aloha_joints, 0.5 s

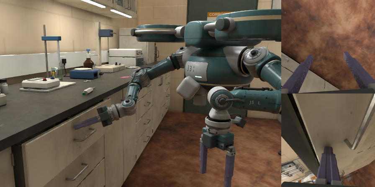R joints 62 33 -96 79 -15 -60 38, 560 -210 825, 94 -20 -28, -20 37 -91, 0. L joints 43 63 -50 108 70 -92 37, 305 293 786, 0 0 -100, 0 100 0, 80. Torso joints 475. Camera 802 730 1152, -49 -85 -20, -87 50 1
[0.742, 1.108, -0.872, 1.889, 1.228, -1.607, 0.650, 1.00, 1.084, 0.572, -1.682, 1.379, -0.264, -1.053, 0.669, 0.00, 0.475]

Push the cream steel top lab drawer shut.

[0.747, 1.093, -0.874, 1.882, 1.224, -1.610, 0.654, 1.00, 1.048, 0.503, -1.667, 1.036, -0.496, -0.887, 0.884, 0.00, 0.475]
